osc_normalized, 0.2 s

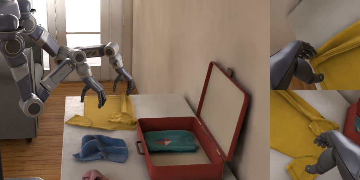R 414 -78 88, -26 2 -97, 96 -6 -26, 69, tips 15 5 125, 21 89 125, 4 89 125, -13 90 122, -28 91 108. L 578 176 44, -27 -1 -96, -96 -2 27, 60, tips 15 -9 124, 21 -84 125, 4 -84 125, -13 -84 121, -28 -87 110. Base. Camera 420 -1970 858, 10 93 -35, 99 -10 2

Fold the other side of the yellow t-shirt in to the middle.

[0.000, 0.000, 0.000, 0.000, 0.000, 0.000, -0.45, 0.000, 0.000, 0.000, 0.000, 0.000, 0.000, 0.000, 0.000, 0.000, 0.000, 0.000, 0.000, 0.000, 0.000, 0.000, -0.031, -0.002, -0.046, 0.000, 0.000, 0.000, -0.25, 0.000, 0.000, 0.000, 0.000, 0.000, 0.000, 0.000, 0.000, 0.000, 0.000, 0.000, 0.000, 0.000, 0.000, 0.000, 0.000, 0.000, 0.000]
